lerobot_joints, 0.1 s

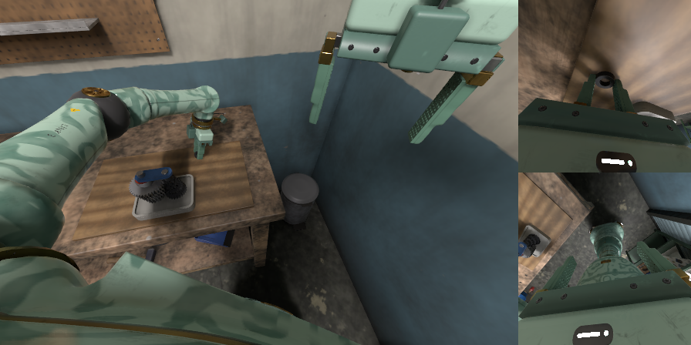R joints 126 20 -85 103 -99 121 -134, 346 -39 399, 0 0 -100, 0 -100 0, 110. L joints 83 35 -105 52 120 -103 7, 525 400 28, -25 23 -94, -69 -73 0, 32. Torso joints 393. Base. Camera 120 24 544, 59 20 -78, 32 -95 0
{"right_j1.pos": 125.8, "right_j2.pos": 19.8, "right_j3.pos": -84.6, "right_j4.pos": 103.2, "right_j5.pos": -98.9, "right_j6.pos": 121.0, "right_j7.pos": -134.4, "right_grip.pos": 100, "left_j1.pos": 83.3, "left_j2.pos": 35.4, "left_j3.pos": -105.3, "left_j4.pos": 52.0, "left_j5.pos": 119.6, "left_j6.pos": -102.9, "left_j7.pos": 7.5, "left_grip.pos": 29, "t1.pos": 393.2, "forward.pos": 0.0, "left.pos": 0.0, "turn_left.pos": 0.0}

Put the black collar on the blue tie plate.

{"right_j1.pos": 125.8, "right_j2.pos": 19.8, "right_j3.pos": -84.6, "right_j4.pos": 103.2, "right_j5.pos": -98.9, "right_j6.pos": 121.0, "right_j7.pos": -134.4, "right_grip.pos": 100, "left_j1.pos": 83.6, "left_j2.pos": 35.9, "left_j3.pos": -105.3, "left_j4.pos": 52.7, "left_j5.pos": 119.7, "left_j6.pos": -103.2, "left_j7.pos": 7.9, "left_grip.pos": 16, "t1.pos": 393.2, "forward.pos": 0.1, "left.pos": -0.2, "turn_left.pos": 0.0}
